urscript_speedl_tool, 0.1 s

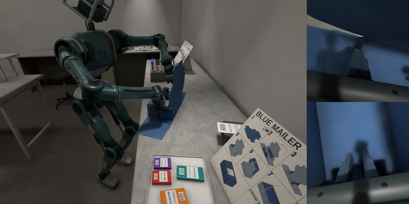R 37 531 846, 16 87 47, 94 1 -33, 20. L 140 461 1017, 32 94 -12, -34 0 -94, 0. Base. Camera 551, -2 47 88, 100 4 0

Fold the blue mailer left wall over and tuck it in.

speedl(in_tool([0.000, 0.000, 0.000, 0.00, 0.00, 0.00]), a=5) # right
rq_move(208) # right
speedl(in_tool([-0.033, -0.151, -0.063, 0.02, -0.41, -0.04]), a=5) # left
rq_move(254) # left
set_base([0.000, 0.000, 0.00])
